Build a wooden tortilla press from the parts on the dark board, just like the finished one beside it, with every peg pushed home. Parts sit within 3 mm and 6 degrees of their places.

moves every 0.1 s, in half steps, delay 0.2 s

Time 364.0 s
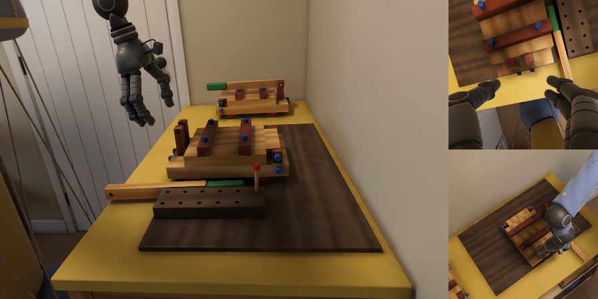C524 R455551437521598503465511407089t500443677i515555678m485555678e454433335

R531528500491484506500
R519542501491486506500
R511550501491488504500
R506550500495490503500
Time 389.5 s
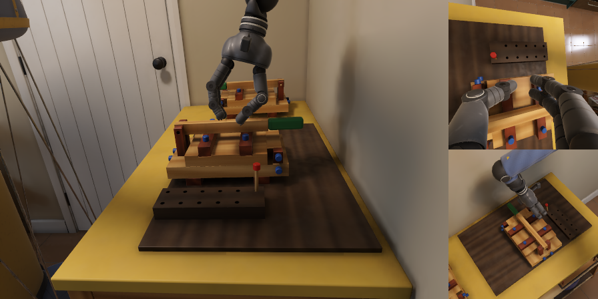C524 R501550409460589480414472543023t500476677i515522678m485522678e469408366

R516496467490568517500e506524517
R515496463492570518500e503532510
R512500460495568522500e503540503
R512500460499568521500e499540496
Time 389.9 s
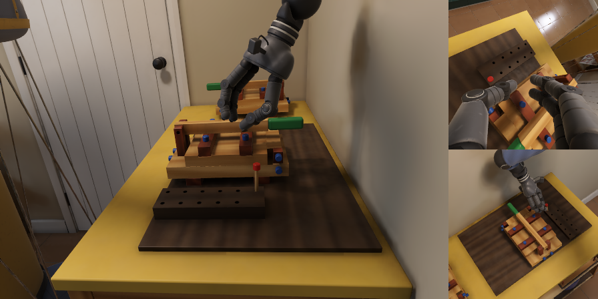C524 R504550403444583496446467578023t500476677i515522678m485522678e470412368

R511502462501570520500e494542479
R510500466503568520500e484548463
R503516470507568519500e475564434
R500522475511568518500e458572410
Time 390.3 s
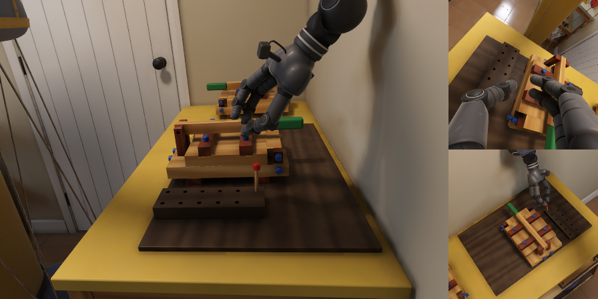C524 R507551395438572532503462592023t500476677i515522678m485522678e468419361

R497526480512566515500
R494532485512562513500
R496528486513560511500e413584378
R495528489515558509500e400574377
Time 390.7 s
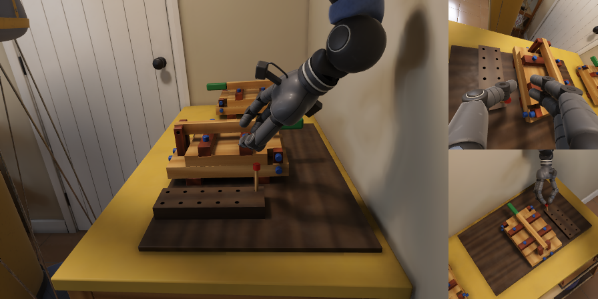C524 R508556392450562560544458580023t500476677i515522678m485522678e455435337

R495526489516556506500e391568383
R497522490516554504500e388562395
R498520492515552502500e389556407
R497516495513542501500
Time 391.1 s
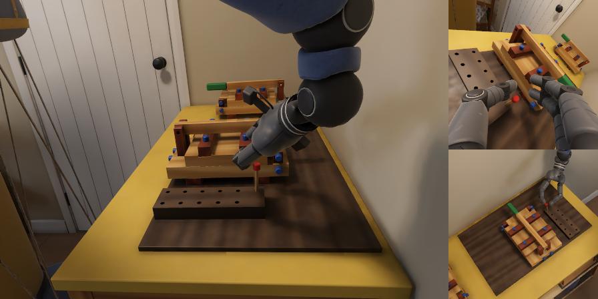C524 R509562389474553581573456552023t500476677i515522678m485522678e434447312

R497510497510532499500
R499504502506520499500
hold
hold
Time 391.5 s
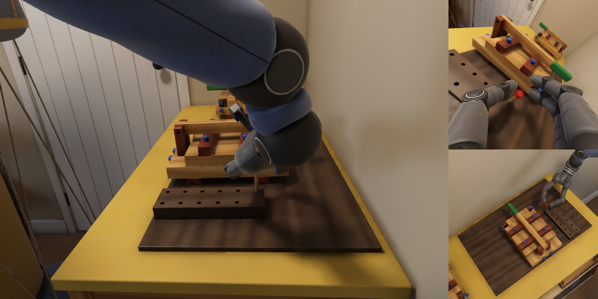C524 R509565388493547588584455530023t500476677i515522678m485522678e418455301

hold
hold
hold
hold
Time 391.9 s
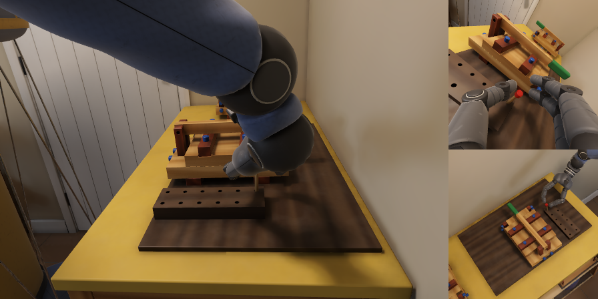C524 R509565388494547588584454530023t500476677i515522678m485522678e417455300

hold
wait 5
R499504504
R499510504
R499516504
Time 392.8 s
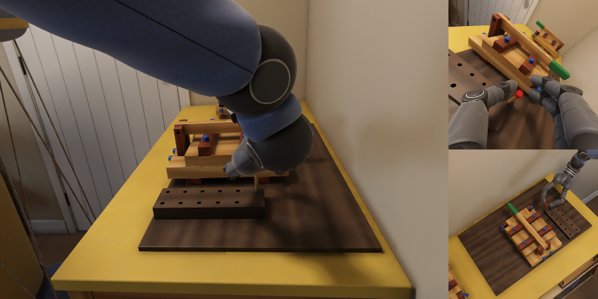C524 R509565388494547588584454530023t500476677i515522678m485522678e417456301

R499520502498502501500
R496518501
R496510501
hold
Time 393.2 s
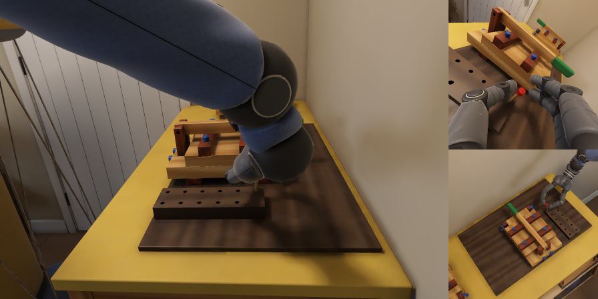C524 R509570389494547588584455530023t500476677i515522678m485522678e418458302

R499498502
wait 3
Rt500505500i500495500m500494500
R497498503
Rt500505500i500494500m500494500
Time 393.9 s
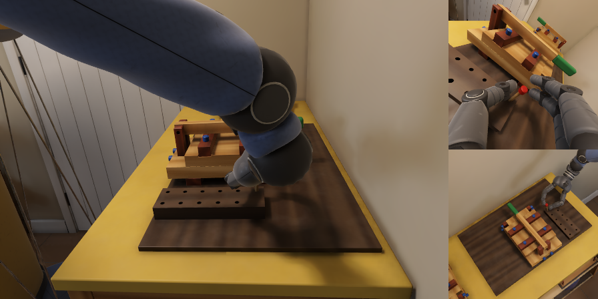C524 R509571389495547588584455529021t500477677i515521678m485521678e418458303

Rt500505500i500494500m500494500
Rt500505500i500494500m500494500
Rt500501500i500494500m500499500
Rt500499500i500494500m500499499
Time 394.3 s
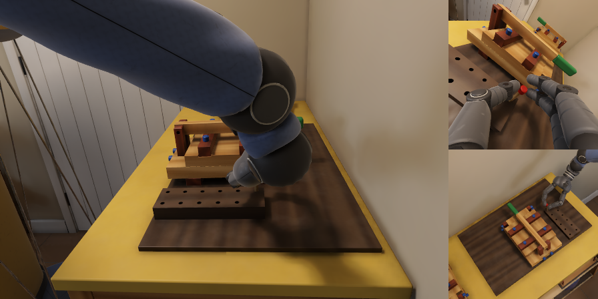C524 R509571389495547588584455529009t500483677i515514678m485515679e418459303

Ri500494500
Rt500510496i500495497m500490497
R498496501t500519492i500490494m500485494
R498488501t500525488i500487492m500480491
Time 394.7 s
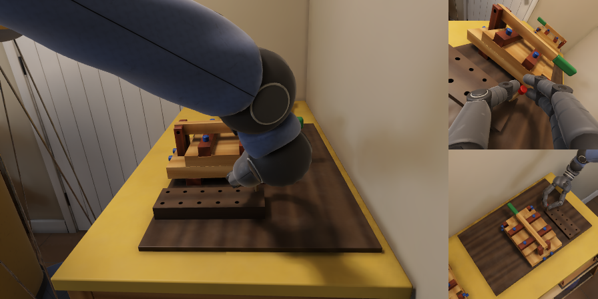C524 R509571389495547588584455529005t500483677i515507678m485514679e418458303

R498476501t500518491m500482492
R497458497498496499500i500491496m500482492
R497448495494490500500t500514493i500490496
R494446500489478497500m500489495e544456520
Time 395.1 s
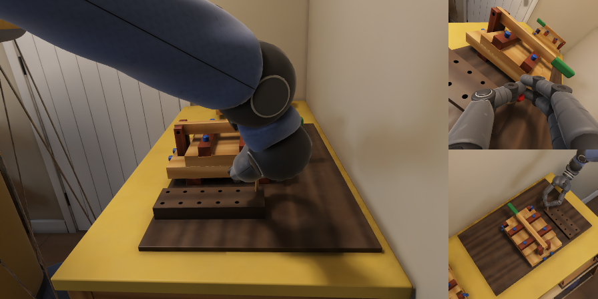C524 R509565389493548587583455532000t500494673i515503675m485504675e418456302

R492448508482464494500e569456544
R492458508482466494500i500489495m500489495e568466547
R494476508491480498500t500514493
hold
